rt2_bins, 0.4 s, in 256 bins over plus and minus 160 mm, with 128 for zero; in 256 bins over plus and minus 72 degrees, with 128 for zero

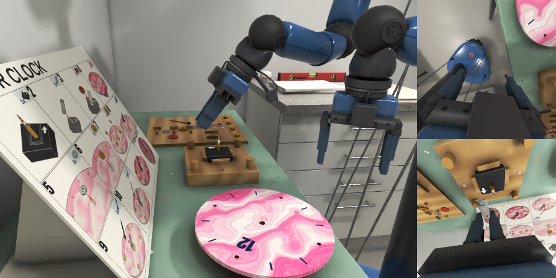R 547 58 961, 57 1 -82, -3 100 -1, 17. L 280 209 931, 0 0 -100, 90 -43 0, 94. Base. Camera 574 682 1157, -6 -93 -36, -100 6 1

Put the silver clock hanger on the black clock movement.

0 128 135 123 129 128 132 236 128 128 128 128 128 128 0 128 128 128
